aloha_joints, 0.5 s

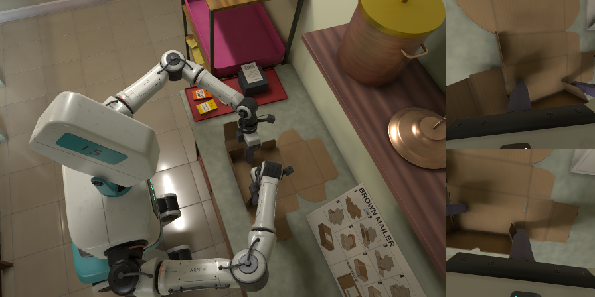R joints 103 19 -107 83 -72 81 -119, 481 -74 42, -7 -1 -100, 0 -100 1, 0. L joints 94 35 -102 85 -72 65 -135, 521 99 15, 1 -35 -94, 0 -94 35, 0. Torso joints 202. Base. Camera 229 -395 1215, 15 43 -89, 96 -29 2
[1.638, 0.609, -1.779, 1.489, -1.253, 1.140, -2.348, 0.00, 1.802, 0.325, -1.875, 1.456, -1.260, 1.415, -2.075, 0.00, 0.202, 0.000, 0.000, 0.000]

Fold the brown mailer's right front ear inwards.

[1.614, 0.598, -1.791, 1.475, -1.265, 1.123, -2.357, 0.00, 1.751, 0.207, -1.860, 1.333, -1.149, 1.472, -2.089, 0.00, 0.202, 0.000, 0.000, 0.000]
